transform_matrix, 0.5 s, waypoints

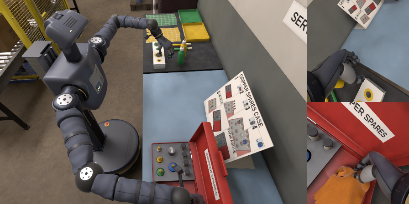R 608 -521 33, -25 -2 -97, 96 11 -25, 1, tips 13 31 125, 21 47 124, 3 47 125, -13 47 122, -28 49 109. L 478 358 141, 1 0 -100, -89 46 -1, 48, tips 15 -15 124, 21 -78 125, 4 -78 125, -13 -79 122, -28 -81 109. Base. Camera 502 -648 880, -8 62 -78, 100 8 -4
right matrix: -0.114 0.963 -0.246 0.608 0.993 0.112 -0.023 -0.521 0.005 -0.247 -0.969 0.033; gripper: 0.001; thumb: 0.013 0.031 0.125; index: 0.021 0.047 0.124; middle: 0.003 0.047 0.125; ring: -0.013 0.047 0.122; little: -0.028 0.049 0.109
left matrix: -0.460 -0.888 0.005 0.478 -0.888 0.460 -0.002 0.358 0.000 -0.006 -1.000 0.141; gripper: 0.048; thumb: 0.015 -0.015 0.124; index: 0.021 -0.078 0.125; middle: 0.004 -0.078 0.125; ring: -0.013 -0.079 0.122; little: -0.028 -0.081 0.109
base: 0.000 0.000 0.000

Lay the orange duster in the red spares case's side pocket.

right matrix: -0.113 0.964 -0.241 0.612 0.994 0.110 -0.025 -0.520 0.003 -0.242 -0.970 0.029; gripper: 0.000; thumb: 0.016 0.041 0.122; index: 0.021 0.045 0.123; middle: 0.004 0.047 0.124; ring: -0.013 0.051 0.122; little: -0.029 0.052 0.110
left matrix: -0.461 -0.888 0.005 0.478 -0.888 0.461 -0.003 0.358 0.000 -0.006 -1.000 0.141; ring: -0.013 -0.078 0.122
